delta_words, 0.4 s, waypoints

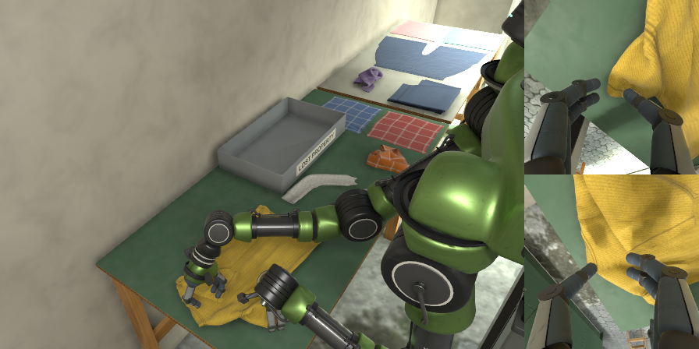R -191 944 656, 0 100 0, 78 0 62, 41, tips 0 -29 146, 12 28 147, -12 28 147. L -12 956 600, 1 100 0, -19 0 98, 32, tips 0 25 145, 12 -24 147, -12 -24 147. Base. Camera 1004, -3 62 78, 100 4 0

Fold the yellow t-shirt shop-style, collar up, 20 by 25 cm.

R left 5 down 43 near 12 ccw 1 open 1t500500499i500500500m500500501 L down 31 tipaway 0 open 1t500500500i500500500m500500500 B500500500
